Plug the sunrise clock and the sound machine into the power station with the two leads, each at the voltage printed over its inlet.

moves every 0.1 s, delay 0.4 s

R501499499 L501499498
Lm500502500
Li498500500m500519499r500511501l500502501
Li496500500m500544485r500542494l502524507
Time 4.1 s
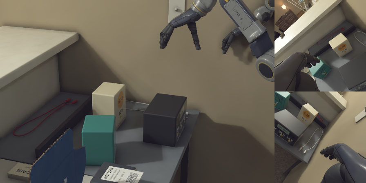C523 R605631663500600500404500527096t515488623i521606624m504606625r487607622l472604602e672639635 L540606604500600500596500473096t515512623i521394624m504394625r487393622l472396602e612610570

Li495500500m501555462r502564467l506554496
Lm502542456r503552448l507562468
Li498500500m502518468r502524456l504538454
Ll502512463
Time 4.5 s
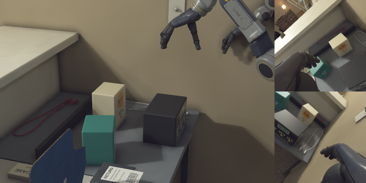C523 R605631663500600500404500527096t515488623i521606624m504606625r487607622l472604602e672639635 L540606604500600500596500473096t515512623i521394624m504399625r488395622l472396603e612610570

L501500499m501501494r500500495l500500484
Lm500500496r500499495l501500494
Rm500498500 Lr500500498l501500498
Ri498500500m500481499r500489501l500498501 Lr500500498
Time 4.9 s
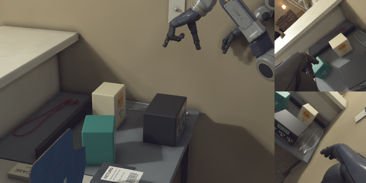C523 R605631663500600500404500527096t515488623i521606624m504606625r487607622l472604602e672639635 L540606604500600500596500473071t515512623i516396624m506456580r490460572l478462570e612610570

Ri496500500m500456485r500458494l502476507 Lr500500499
Ri495500500m502444462r502436467l506446496
Rm502458456r503448447l507439468
Ri498500500m502482468r502476456l504462454 Lr500500499
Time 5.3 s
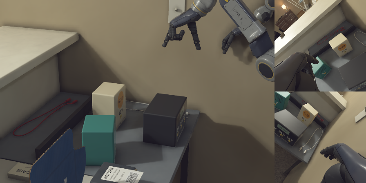C523 R605631663500600500404500527096t515488623i521606624m504605625r487606622l472604602e672639635 L540606604500600500596500473072t515512623i516394624m506456575r490460568l479461560e612610570

Rl502488463
Rm500499494l500500483
Rt500501500i500499500m500500496r500501495l501500494 Lt500499500i500501500
R500500494t500509501i500491501 L497503492501499500500t500491502i500509502
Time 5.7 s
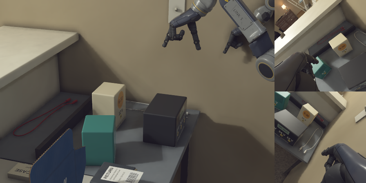C523 R605631663500600500404500527072t515488623i516604624m506545585r490540581l478542587e672639635 L540606604500600500596500473072t515512623i516394624m506456575r490460567l479461560e612610570

R498501486t500513501i500488501 L492509482502497500500t500489501i500512501
R496501478t500514499i499485495 L486516471504494500500t500486500i500515496
R495502473t500512493i500486489 L481520463505492501500t500488495i500512492
R495503470500498500500t500513486i501486483 L479523459505492501500t499489490i500514483
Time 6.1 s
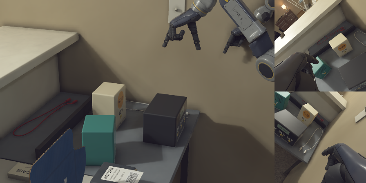C523 R605631663500600500404500527070t515489623i516604624m506544575r490540568l479539560e672639635 L540606604500600500596500473070t515511623i516396624m506456575r490460567l479461560e612610570

R495503470500496500500t500511485i501489488 L479523460505492500500t500488483i500511486
R494503471500494500500t501512489i501490494 L479523460505492500500t501490486i501510491
R494504471500493500500t502512494i501490498 L479524460505492501500t501488492i501510498
R494504472500491500500i500494500 L479524459504492501500t501490497i501505500e498511486
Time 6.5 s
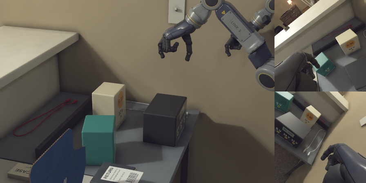C523 R603632654500600500404500526042t515507620i515584617m506544575r490540566l479539559e669641629 L532614591499600506598502483044t515494622i516415619m506456575r490460567l479461560e611616565

R494504473500490500500t501509499i501495500 L480523459505491500500t501495499i501505500
R494503475500490500500t500501500i500499499 L480523460505491500500i500504500
R494503476500490500500t499501499i501493497m500500498r500500498l500500499 L479524460505492501500
R494504477500489501500t500498500i500497500m500500499r501500500l500500501 L479524460505492501500t500499500i500502500
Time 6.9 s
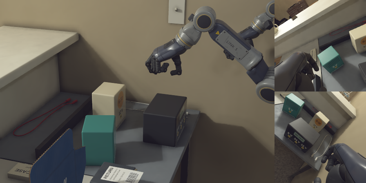C523 R600634641500600500401500517020t517522607i517570608m506544575r490540566l479539559e666643619 L523625574498599513600503495023t516480607i517429608m506456575r490460567l479461560e609623557

R495504478500490501500t500503500r500500501l500500501 L480523460505491501500t500496500
R495503478500490500500t501504499i501497499r500500501l500501500 L480523460504491501500t499500500i500501499l500500499
R495503479500490500500t501513496i502488495m500500498r500500497l500500498 L480524460504492500500t500497499i501504498m500500498r500500498l500499498
R495504479500490500500t500501499i500498499m500500501r500500499l500500499 L480524461505492500500t500498500i500501500m500501500r500500499l500499500e487499492
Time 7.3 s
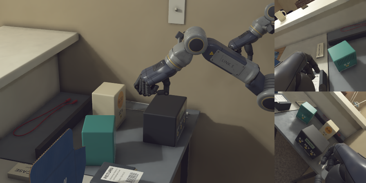C523 R596635630500600500400500501014t517526606i518565606m506544574r490540565l479539559e664643612 L513635556496598520600503508017t517477606i517433608m506456575r490460567l479461560e607627551

R495504479500490500500t500498501i499504502l500500501e500500496 L479523461505491501500t500497499i500502499m500500499l500499500e486498492
R495503480500490500500r500500502e500500499 L480522462505492501500t500499501i499498501m500500501r500500501l500500501e486497490
R496503481500491500500t500498502e501500503 L482521464504493501500e485497490
R497503484500492500500 L486517470503494501500
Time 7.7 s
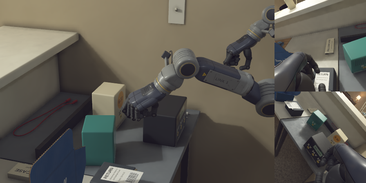C523 R594637622500600500401500487007t518531605i518561606m506544573r490540566l479539559e664643606 L504645541493596526598502519015t517475606i517434607m506456574r490460566l479461559e603629545

R498502488499494501500 L489512478503495501500i500499500
R499501493499496501500 L494507488502496501500
R501500497 L499502495
hold
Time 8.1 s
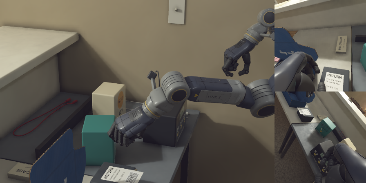C523 R591639612500600501404501471010t517529606i518565608m506544574r490540566l478539560e664643606 L494656523489594532595500532012t517472607i517434608m506456574r490460566l479461560e596627541

L501499500
hold
hold
hold
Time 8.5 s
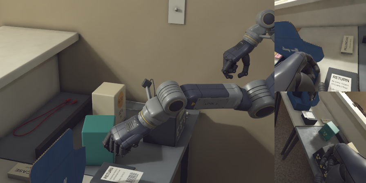C523 R590639610500600500406500466010t518529607i518565608m506544574r490540566l478539560e664643607 L491659518487593534593500536013t517473607i517433608m506456574r490460566l479461560e594627538

L502498500
hold
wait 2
R502500499
hold
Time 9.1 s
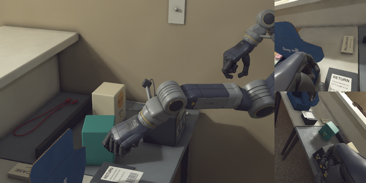C523 R590639610500600500406500467010t518529607i518565608m506544574r490540566l478539560e664643607 L491659518487593534593500536013t517473607i517433608m506456574r490460566l479461560e594627538

R501501499
R500502498501500499500e502500510
R500502497e502501514
R500503497501499499500e501501508
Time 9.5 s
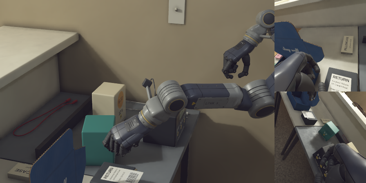C523 R591639610500600500406500467010t518529607i518565608m506544574r490540566l478539560e664643606 L492659518487593534593500536013t517473607i517433608m506456574r490460566l479461560e594627538

R500504496e501500504
R499504494501499499500e501500505
R498503494502499499500e500501506
R497503494e499500506
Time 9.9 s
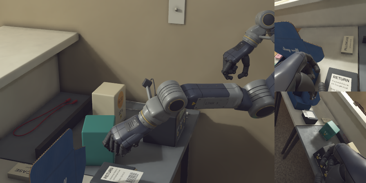C523 R590640609501600501406501467010t518529607i518565608m506544574r490540566l478539560e664643608 L492659518487593534593500536013t517473607i517433608m506456574r490460566l479461560e594627538

R497504493502499500500
R497504492503499500500
R496504492502499500500e497501508
R495503490502499500500e496501506
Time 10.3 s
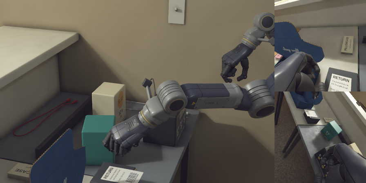C523 R589641607502600503406503465010t518529607i518565608m506544574r490540566l478539560e665643610 L492659518487593534593500536013t517473607i517433608m506456574r490460566l479461560e594627538

R494502488502498501500
R494502487502498501500
R494502487502499501500e494500505
R493501486502498502500e493500502
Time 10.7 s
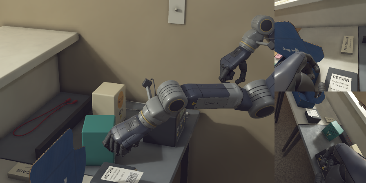C523 R587643603503600506407505464010t518529607i518565608m506544574r490540566l478539560e664643612 L492659518487593534593500536013t517473607i517433608m506456574r490460566l479461560e594627538

R493500485502498503500e493500502
R494499484501498503500e493500502
R495499483501498502500e492500501
R495498482501498502500e492500499
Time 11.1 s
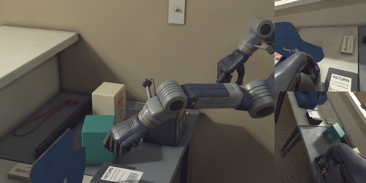C523 R584644598502600510408505462010t518529607i518565608m506544574r490540566l478539560e662643615 L492659518487593534593500536013t517473607i517433608m506456574r490460566l479461560e594627538

R495498482500498503500e493500498
R495498482500498503500e494500498
R497498483500498503500e494500498
R498497483e495500497
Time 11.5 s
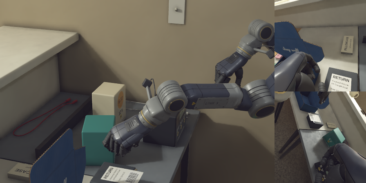C523 R580644591498599512409503459010t518529607i518565608m506544574r490540566l478539560e659643615 L492659518487593534593500536013t517473607i517433608m506456574r490460566l479461560e594627538

R498497484499499502500e495500496
R499498485499498502500e496500496
R500498486499498502500e497500497
R500498488499499502500e497500497
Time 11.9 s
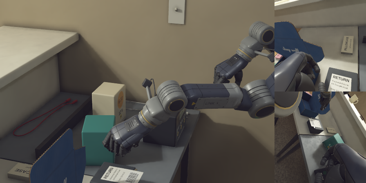C523 R578643583494599512410499457010t518529607i518565608m506544574r490540566l478539560e656643614 L492659518487593534593500536013t517473607i517433608m506456574r490460566l479461560e594627538

R500498490e497500497
R501498491499499501500e498500497
R501499494
R501500497
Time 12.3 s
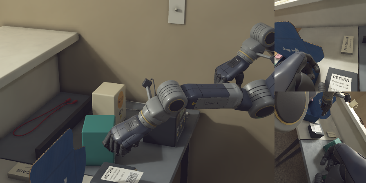C523 R577642577491599511411497455010t518529607i518565608m506544574r490540566l478539560e654643613 L492659518487593534593500536013t517473607i517433608m506456574r490460566l479461560e594627538

hold
hold
hold
B502500497
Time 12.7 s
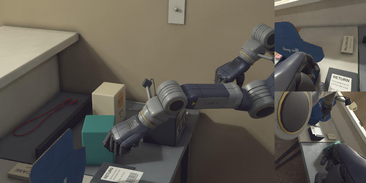C523 R576642573490599510411495454010t518529607i518565608m506544574r490540566l478539560e653643612 L492659518487593534593500536013t517473607i517433608m506456574r490460566l479461560e594627538

B508501489
B516503479
B524504469
R497501501500500500500 B531504459
B538504450
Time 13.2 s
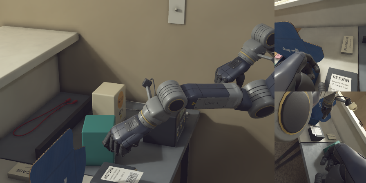C523 R576642573489599510411495455010t518529607i518565608m506544574r490540566l478539560e653643612 L491659519487593534593500536013t517473607i517433608m506456574r490460566l479461560e593627539

R501500501 B543504442
B548505436
R502499501 B552505431
B555505428
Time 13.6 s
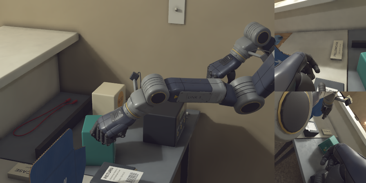C523 R568642583490599511407495463010t518529607i518565608m506544574r490540566l478539560e648643614 L479659536490593535596500527013t517473607i517433608m506456574r490460566l479461560e582627547

B556505426
B556505425
B556505425
B555505427
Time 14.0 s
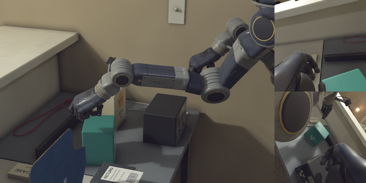C523 R555642605493599513402495481010t518529607i518565608m506544574r490540566l478539560e639643620 L458659577497593537600500508013t517473607i517433608m506456574r490460566l479461560e561627567

B551505432
B547505437
B542505444
B536504451
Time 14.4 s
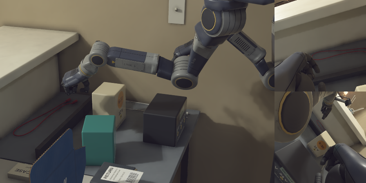C523 R544642635496599514400495505010t518529607i518565608m506544574r490540566l478539560e631643630 L444659630506593536599500485013t517473607i517433608m506456574r490460566l479461560e543627596

B530504460
B523503470
B515502480
B507501490
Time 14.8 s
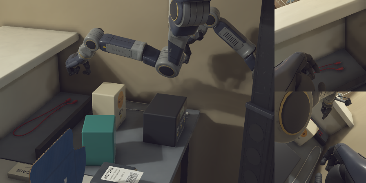C523 R542642662499599514403495524010t518529607i518565608m506544574r490540566l478539560e625643640 L442659676513593534594500466013t517473607i517433608m506456574r490460566l479461560e532627624

hold
hold
hold
hold
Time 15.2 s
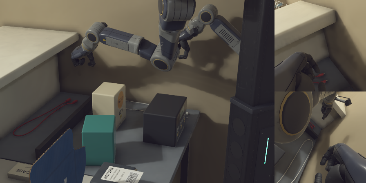C523 R542642675500599514406495533010t518529607i518565608m506544574r490540566l478539560e623643645 L444659700516593533590500457013t517473607i517433608m506456574r490460566l479461560e529627638

hold
hold
L501499499
hold
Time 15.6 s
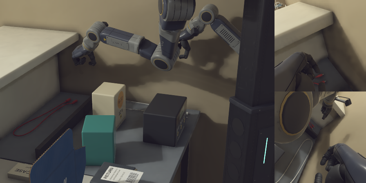C523 R543642675500599515406495534010t518529607i518565608m506544574r490540566l478539560e623643645 L445658700516593533590500456013t517473607i517433608m506456574r490460566l479461560e529627639

hold
hold
R501503500 L501502500
R501509500e500509500 L501509500e499508501
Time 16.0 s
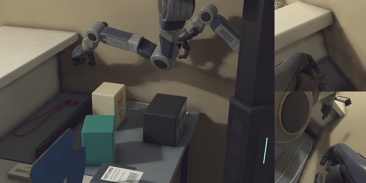C523 R542642676500599515406495534010t518529607i518565608m506544574r490540566l478539560e623643645 L444659700516593533590500456013t517473607i517433608m506456574r490460566l479461560e529627639

R501517499e499518501 L501517499e499517501
R500523499e500522500 L501523499e499522500
R500525500e502521498 L500524499e499522499
R501523499e502521499 L501523499e499521499
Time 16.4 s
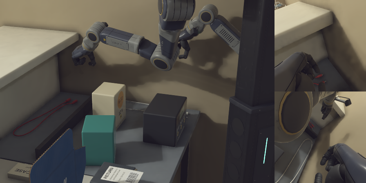C523 R542643675500599515406495534010t518529607i518565608m506544574r490540566l478539560e623643645 L445659700516593533590500456013t517473607i517433608m506456574r490460566l479461560e529627639

R502520499e500520500 L501520499e500520500
R501518499e499520501 L501518500e500519501
R501518499e499520501 L501518500e499519501
R501517500e497520502 L501516499e499519501
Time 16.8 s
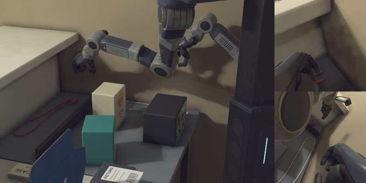C523 R542652675500599515406495534010t518529607i518565608m506544574r490540566l478539560e624652644 L444669700516593533590500456013t517473607i517433608m506456574r490460566l479461560e529636638

R501512500e494518504 L501511499e499517503
hold
hold
hold
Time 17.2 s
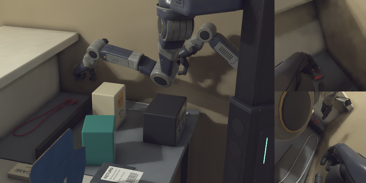C523 R542661675500599515406495534010t518529607i518565608m506544574r490540566l478539560e624661644 L445678700516593533590500456013t517473607i517433608m506456574r490460566l479461560e529645638

hold
hold
L490512498
L480525497
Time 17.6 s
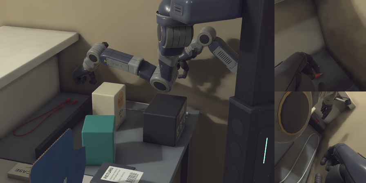C523 R542664676500599515406495534010t518529607i518565608m506544574r490540566l478539560e623666645 L445681700516593533590500456013t517473607i517433608m506456574r490460566l479461560e529649639

L480531497500499500500
L485529498
L492518498
hold
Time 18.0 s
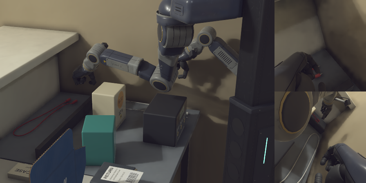C523 R543664675500599515406495534010t518529607i518565608m506544574r490540566l478539560e623666645 L443683700516593533590500456013t517473607i517433608m506456574r490460566l479461560e528649639

hold
hold
hold
Le504492511
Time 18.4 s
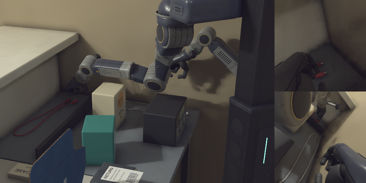C523 R542664675500599515406495534010t518529607i518565608m506544574r490540566l478539560e623666645 L436695699516593533590500457013t517473607i517433608m506456574r490460566l479461560e522649638

Le506484520
Le506481522
L501499500e504479521
Le503477521
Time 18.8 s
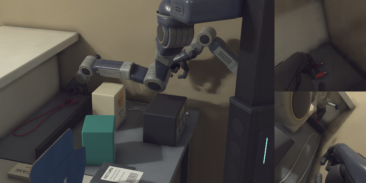C523 R542664675500599515406495534010t518529607i518565608m506544574r490540566l478539560e623666645 L436695699516593533590500457013t517473607i517433608m506456574r490460566l479461560e522649638

Le501476520
Le500475518
Le496472518
Le495471517
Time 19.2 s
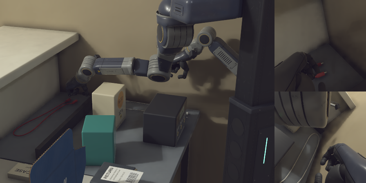C523 R542664675500599515406495534010t518529607i518565608m506544574r490540566l478539560e623666645 L436695699515593533590500457013t517473607i517433608m506456574r490460566l479461560e524641647

Le493472514
Le491471512
Le489471510
Le487471508
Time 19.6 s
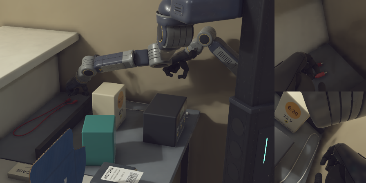C523 R542664675500599515406495534010t518529607i518565608m506544574r490540566l478539560e623666645 L436695699515593533590500457013t517473607i517433608m506456574r490460566l479461560e524630655

Le485471506
L501499499e485473504
L501499499e491484502
hold
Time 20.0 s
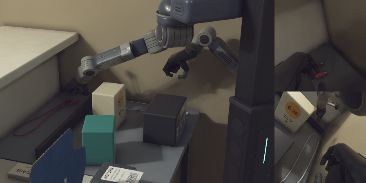C523 R542664675500599515406495534010t518529607i518565608m506544574r490540566l478539560e623666645 L436695699515593533590500457013t517473607i517433608m506456574r490460566l479461560e521617661

R501499499
hold
hold
L495509500499501500500
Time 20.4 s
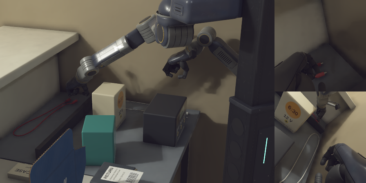C523 R542664675500599515406495534010t518529607i518565608m506544574r490540566l478539560e623666645 L436695699515593533590500457013t517473607i517433608m506456574r490460566l479461560e515607663

L489518502499502500500
L486521502500502501500
L487519503500502501500
L493515501
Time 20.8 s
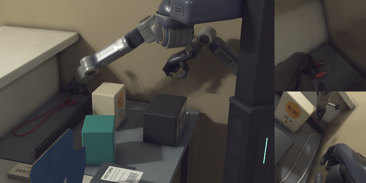C523 R543664675500599515406495534010t518529607i518565608m506544574r490540566l478539560e623666645 L436695699516593533590500457013t517473607i517433608m506456574r490460566l479461560e515607663

L499509500
L503505499501501500500e495503496
L504503498501503500500
L505503497500504500500
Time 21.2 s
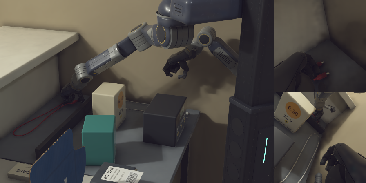C523 R542664675500599515406495534010t518529607i518565608m506544574r490540566l478539560e623666645 L430705701516594531589500454013t517473607i517433608m506456574r490460566l479461560e507614658

L505504497500503500500
hold
hold
Lt500502501
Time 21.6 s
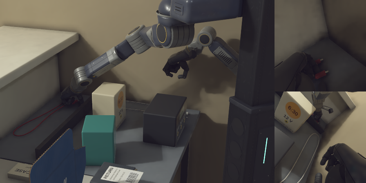C523 R543664675500599515406495534010t518529607i518565608m506544574r490540566l478539560e623665645 L430707700517593531587500451013t517473607i517433607m506456574r490460566l479461560e505616657

hold
Lt500498501i500504501
Lt500496501
L502500499i500505501
Li501505500
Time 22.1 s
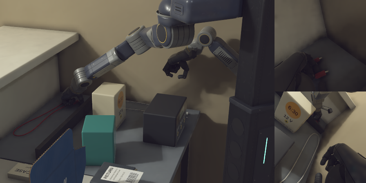C523 R543664675500599515406495534010t518529607i518565608m506544574r490540566l478539560e623665645 L431708700518593531586500450011t517471606i517433607m506456574r490460566l479461560e505617656

L501500500i501505500
Lt500498500i501505500
Li500505500
Lt499497500i500505500
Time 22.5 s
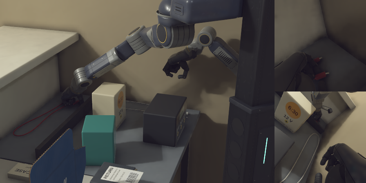C523 R543664675500599515406495534010t518529607i518565608m506544574r490540566l478539560e623665645 L431708700518593531586500450007t518468606i518437608m506456574r490460566l479461560e505617656

Lt500498498i500504498r500500499
Lt501492496i502509495m500500497r500500497l500500498
Lt502486492i503513491l501500497
L501497499t501489495i502511494m500500497r500500497
